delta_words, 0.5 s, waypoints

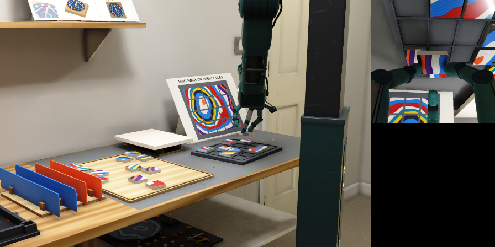R 235 390 1910, -27 95 17, -90 -19 -39, 46, tips 0 -29 153, 25 14 153, -32 18 152. Base. Camera 479, 0 19 98, 100 0 0

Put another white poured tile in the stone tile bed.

R right 45 down 22 away 7 tipaway 2 close 15t500506498i490494496m500500500 B500500500
